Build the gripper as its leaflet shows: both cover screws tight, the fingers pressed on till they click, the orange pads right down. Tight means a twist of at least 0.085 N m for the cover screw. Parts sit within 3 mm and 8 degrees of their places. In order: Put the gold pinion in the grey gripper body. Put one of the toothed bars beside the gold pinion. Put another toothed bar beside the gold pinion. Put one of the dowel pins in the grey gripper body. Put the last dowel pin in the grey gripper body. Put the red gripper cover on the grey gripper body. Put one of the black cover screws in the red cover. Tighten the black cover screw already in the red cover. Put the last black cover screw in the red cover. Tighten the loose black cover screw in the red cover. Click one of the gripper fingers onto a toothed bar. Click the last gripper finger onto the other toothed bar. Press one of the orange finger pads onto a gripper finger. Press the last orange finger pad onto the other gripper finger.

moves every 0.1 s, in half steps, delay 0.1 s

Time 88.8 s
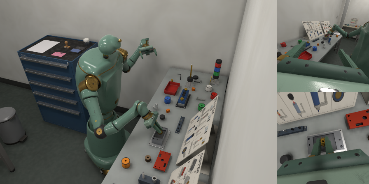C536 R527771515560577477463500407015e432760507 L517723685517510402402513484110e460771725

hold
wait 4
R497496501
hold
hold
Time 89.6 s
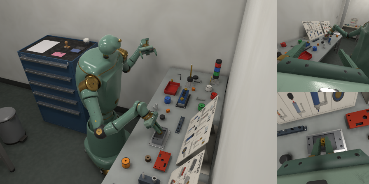C536 R527771515560576477463500407015e432760507 L517723685517510402402513484110e460771725

hold
R497502501
R497506501
R497510501499500502500
R498512499
R499510502
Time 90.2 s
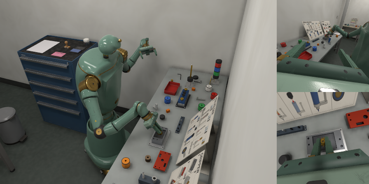C536 R527773515560577476463500407015e431760507 L517723685517510402402513484110e460771725

R499506502e499508506
hold
R498500499
hold
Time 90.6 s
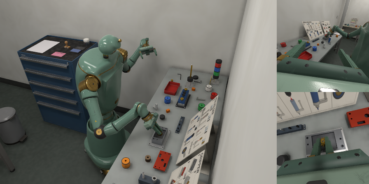C536 R527774515560577476463500407015e431761508 L517723685517510402402513484110e460771725

hold
R497500501500500500514
R497500501500500500511
hold
R500498500
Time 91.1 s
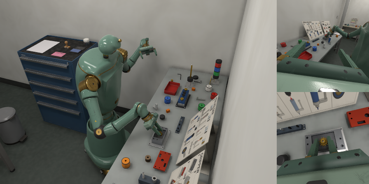C536 R527775515560577477463500407026e431761508 L517723685517510402402513484110e460771725

R500496500
R500484500
R498468499
R490448496
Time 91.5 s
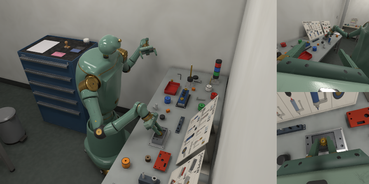C536 R527772515560577477463500407026e432760507 L517723685517510402402513484110e460771725

R479436489499500497500
R454440476497502493500
R431452467498502492500e434480466
R419462460496502491500e413480465
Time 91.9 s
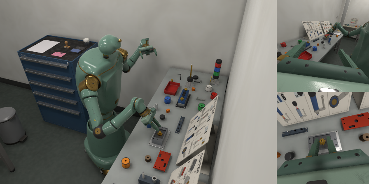C536 R520761512562574475463500407026e425755501 L517723685517510402402513484110e460771725

R416466458496502491500e400470464
R416468458496502491500e391458468
R417468459495502492500e388450476
R431472467497500493500e405454486
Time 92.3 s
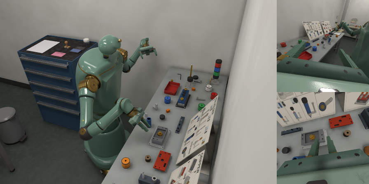C536 R502753503567569472462500408026e403747494 L517723685517510402402513484110e460771725

R451480477498500496500
R475490487
hold
hold
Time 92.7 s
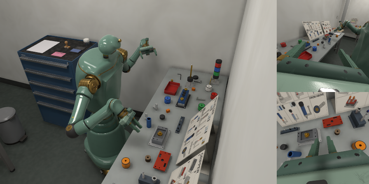C536 R494750499568567471462500408026e394742494 L517723685517510402402513484110e460771725

R498500499
hold
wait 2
L500498500498500499500
L504494498497502498500
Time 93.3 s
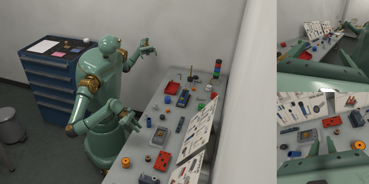C536 R494750499568567471461500408026e394742494 L517723685517510402402513484110e460771725

L508486495491502495500e509502496
L512478491485502493500e511504493
L516472489480504490500e518506490
L520464486476506490500e524508487
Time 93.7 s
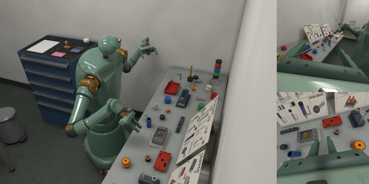C536 R494750499568567471461500408026e394742494 L519720684516502401402516485110e463772724

L524456487471506489500e529508483
L528446489465506488500e533508480
L531438491458506488500e537508478
R500500500501500498500 L536430491453506492500e541508476
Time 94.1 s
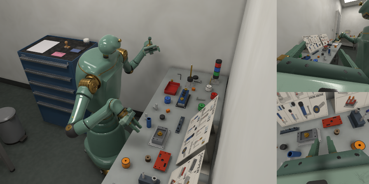C536 R494750499568567471461500408026e394742494 L524710681510478403403521486110e471773720

L541424495449506495500e546508472
L547418500445508497500e550504468
R499498502 L555416506441510504500e555502464
L565418505439512512500e556500462
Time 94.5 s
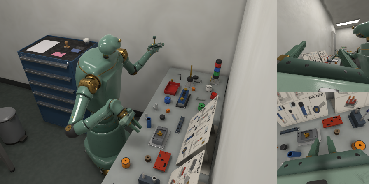C536 R494750499569567471461500408026e393743494 L533693680503444417403518484110e482774714

L577424498437516518500e559498457
L592434484441520527500e560494452
L605448463446524538500e560492448
L613464435454526544500e557490446
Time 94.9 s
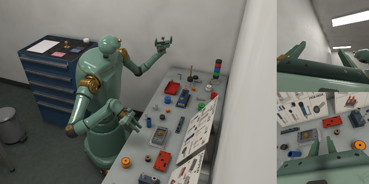C536 R494750499569567471461500408026e393743494 L548679678504418443400501492110e492772708

L620480405463530552500e556484443
L621492372475532560500e554478442
L613508339488534565500e553474444
L598526307503536568500e552468445
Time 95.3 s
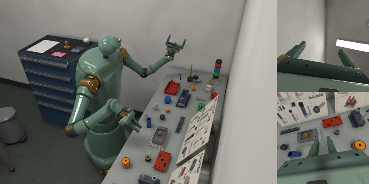C536 R494750499569567471461500408026e393743494 L575674655529411464410462520110e508767693

L574546276519538568500e551462447
L544566257535540566500
L515590254547538564500e548450452
L502602283556532562500e544444455
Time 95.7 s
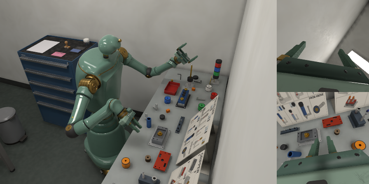C536 R494750499569567471461500408026e393743494 L588683614551434445440427531110e516761684

L499596337558526559500e542438467
L503580399554518554500e540432480
L506564445550512552500e538430488
L501552472550512549500e534428490
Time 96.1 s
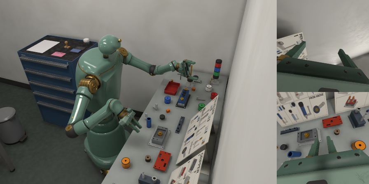C536 R494750499569567471461500408026e393743494 L590704577557490418485401501110e526745674

L487546487550512545500e531428491
L474540496553514540500e527426491
L463538503556516535500e524418491
L455540512562516529500e520410494
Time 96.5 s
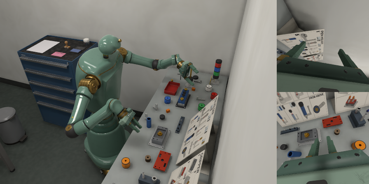C536 R494750499569567471461500408026e393743494 L587714575546537420514407465110e532730672

L458542530566510522500e515404498
L470538549567504518500e509402501
L484528568563498513500e505406503
L495518581559494511500e499414506
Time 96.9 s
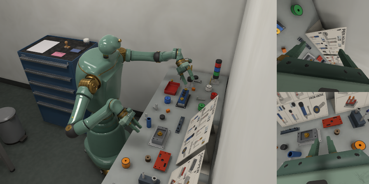C536 R494750499569567471461500408026e393743494 L580722582535572441523432431110e534715673

L501506590553490509500e495420509
L506492593548488506500e491426511
L508484594544486506500e490432505
L507478589539486505500e488442504
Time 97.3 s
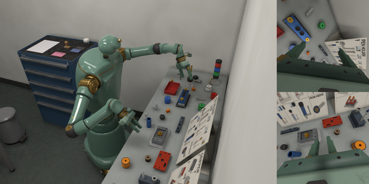C536 R494750499569567471461500408026e393743494 L581723603533592479533468411110e532695676

L505474583533486504500e488450509
L506472579528488503500e489456507
L505472569524488503500e489462507
L502474558520490503500e487466506
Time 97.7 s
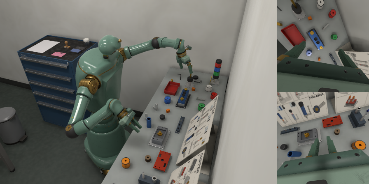C536 R494750499569567472461500408026e393743494 L582718618532595502542488410110e531688677

L501480548516492501500
R500500500 L502482534512492500500
L501488524507494500500
L499492513504498500500
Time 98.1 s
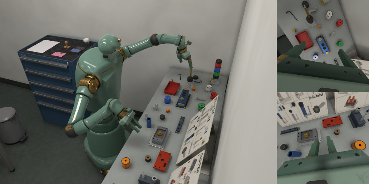C536 R494750499569567471461500408026e393743494 L583713629530594515548498412110e529682679

hold
hold
hold
B501502500
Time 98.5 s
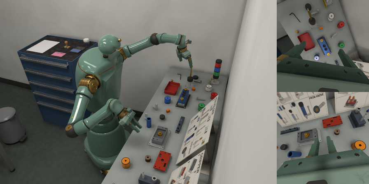C536 R494750499569567471461500408026e393743494 L583712631530594517549500413110e528681679

B504507500
B509512500
B513518500
B516523501
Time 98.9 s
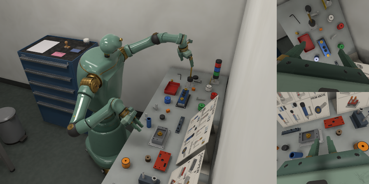C536 R499750502569567472461500408026e398743497 L588712634530594517549500413110e533681682

B518527500
B521530500
B522533500
B523534501
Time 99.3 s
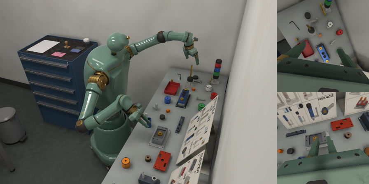C536 R511750511569567472461500408026e411743506 L601712642530594517549500413110e546681691

B524534501
B523533501
B521531500
B519528500
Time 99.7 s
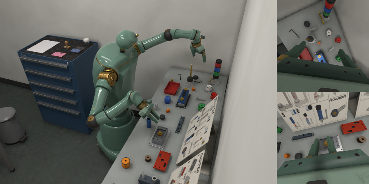C536 R526750520569567472462500408026e425743515 L615713652530594517549500413110e560681700

B516524500
B513519500
B509513500
B505507500
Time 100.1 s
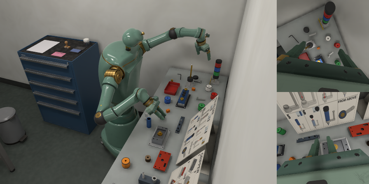C536 R535750526569567472462500408026e434743520 L624713658530594517549500413110e568681706

hold
hold
hold
hold
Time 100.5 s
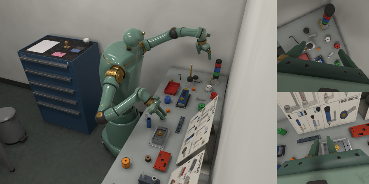C536 R535750526569567472462500408026e434743521 L624712658530594517549500413110e569681706

L500494504499498502460
L502494508499494502460
L505520519497488505460
L508554529495480509460
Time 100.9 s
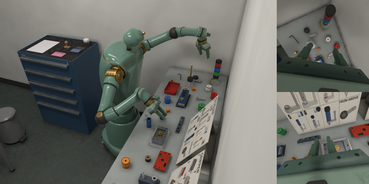C536 R535750526569567472462500408026e435743521 L624712659528594517552500415070e569681706

L512578533494476510461
L513586536492476509500
L511590535492476509500
L511592535492476509500
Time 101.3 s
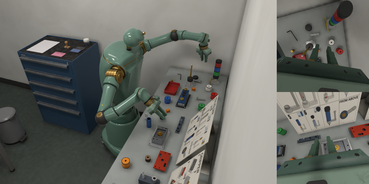C536 R535750526569567472462500408026e434743521 L627731667518597516567500426026e571691712

L512592533492476509500
L512592531490476508500
L509592527491478506500
L507594523491480506500
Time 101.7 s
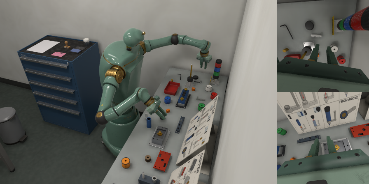C536 R535750526569567472462500408026e434743521 L629752673509599512579500439026e573702717

L505596515492482505500
L502594508493486503500
L501576503494490501500
L500552500497494501500
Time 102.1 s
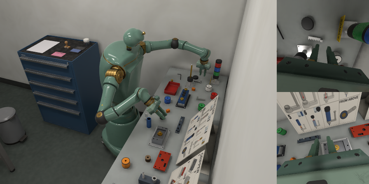C536 R535750526569567472462500408026e434743521 L630771675505600508585500447026e573712718

L498526499497496501500e501506498
L498510499
hold
hold
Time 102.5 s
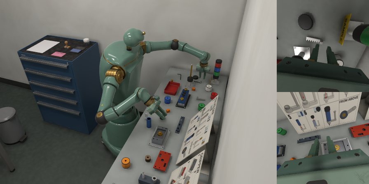C536 R535750526569567472462500408026e434743521 L630775675504600507586500449026e573713718

L499508506
L497516512501500498500
L498524515
L499526513
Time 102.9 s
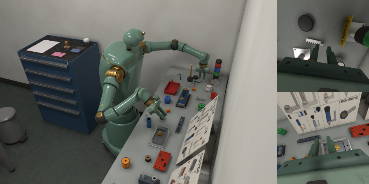C536 R535750526569567472462500408026e434743521 L629778677505600508586500449026e572714720

L499526509
L498524503
L499518502
L500512500
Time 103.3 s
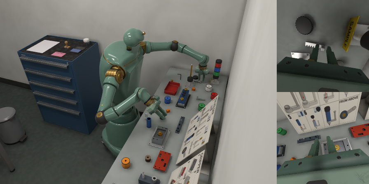C536 R535750526569567472462500408026e434743521 L629783678505600507586500449026e572716720

L500506500
hold
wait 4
L499496502
hold
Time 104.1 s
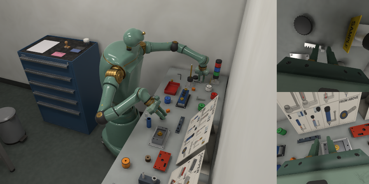C536 R535750526569567472462500408026e434743521 L629784678505600508586500449026e572717720

hold
hold
L500500500500500500474
hold
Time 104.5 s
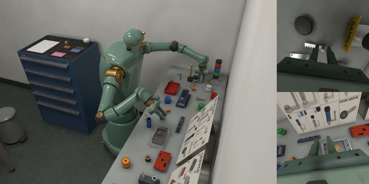C536 R535750526569567472462500408026e434743521 L630784678505600507586500449026e572717720

hold
hold
L497496501
L497492501
L499482502
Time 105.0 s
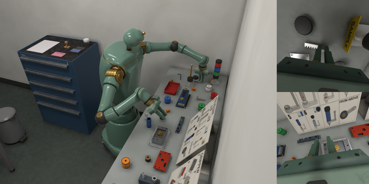C536 R535750526569567472462500408026e434743521 L629783678505600508586500449011e572717720

L500472500
L500468500
L498470499
L497478501
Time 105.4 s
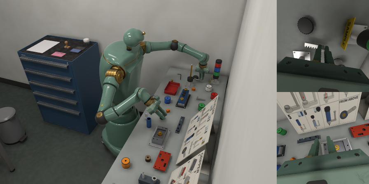C536 R535750526569567472462500408026e434743521 L630778678505600508586500449011e572715721

hold
L500496500
hold
hold
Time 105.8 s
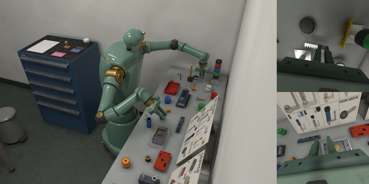C536 R535750526569567472462500408026e434743521 L629776678505600507586500449011e572714721

L499476502500502500500
L499450502500506500500
L498418499500508500500
L498400499500510500500
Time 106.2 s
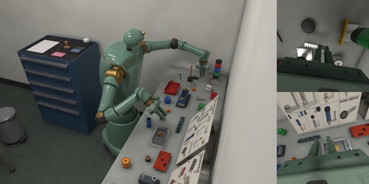C536 R535750526569567472462500408026e434743521 L630767678505600507584500446011e572710722

L497390501500510500500
L497388501502510501500e496442491
L498388499502512501500e496440483
L498388496500512500500e495442481
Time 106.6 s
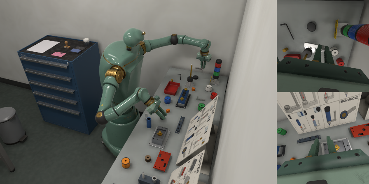C536 R535750526569567472462500408026e434743521 L629744678506600507580500440011e571698720

L491392488500514500500
L485398474500516500500
L475412452500520500500
L465430434500524500500
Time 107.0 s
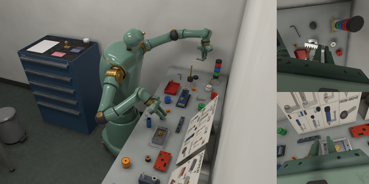C536 R535750526569567472462500408026e435743521 L627723672507600506572499431011e570687714

L456456419502526501500
L451478409500526500500
L448496405499526502500
L444506407499526502500
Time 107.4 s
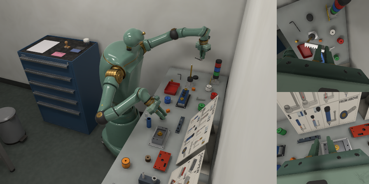C536 R535750526569567472462500408026e435743521 L619717656508600506559500420011e570683707

L440516411500526500500
L436524414500528500500
L434532420499530502500
L432538423499532502500
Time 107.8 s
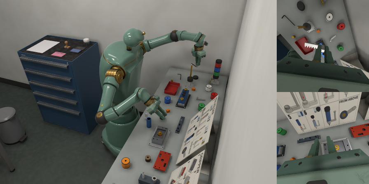C536 R535750526569567472462500408026e435743521 L604722635508600504539501408011e570685696

L431544429500532500500
L429546433498532499500
L429548433498532499500
L430550434499532502500
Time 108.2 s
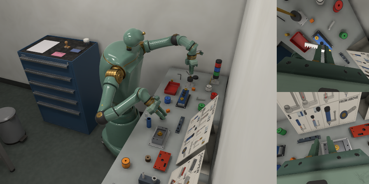C536 R535750526569567472462500408026e435743521 L590732620509600502516500401011e571691689

L429550435499532502500
L429550435500532500500
L428550434498532499500
L431548436498530499500
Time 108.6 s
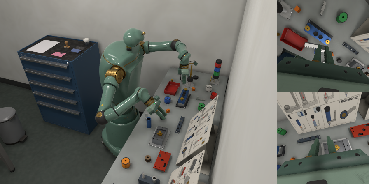C536 R535750526569567472462500408026e435743521 L575743606509600500492501400011e570699677

L443540448500524500500
L459528463500518500500
L478514482497510501500
hold
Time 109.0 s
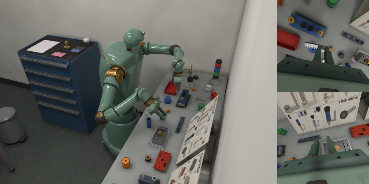C536 R535750526569567472462500408026e435743521 L566750597509600499479501402011e567703670

L500498500500500500500
L500498500
hold
hold
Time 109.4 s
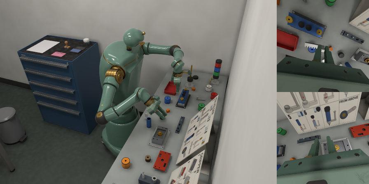C536 R535750526569567472462500408026e434743521 L566750597509600498478500402011e567704669

B500497500
B500490500
B500482500
B500475500
